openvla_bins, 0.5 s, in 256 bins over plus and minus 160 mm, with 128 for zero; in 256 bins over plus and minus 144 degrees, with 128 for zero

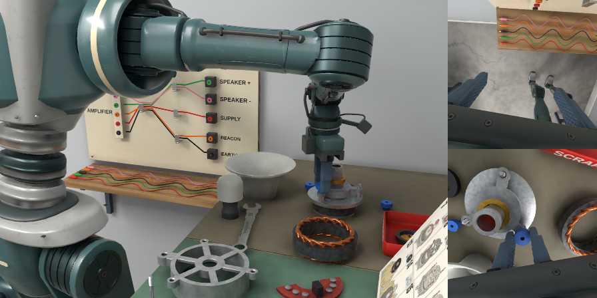R 217 77 1038, 3 95 31, 17 30 -94, 25. L -444 -214 1418, 2 95 31, 86 15 -49, 110. Base. Camera 481, -2 -95 -31

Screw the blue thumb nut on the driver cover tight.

128 128 128 129 182 146 44 128 128 128 128 128 128 255 128 128 128
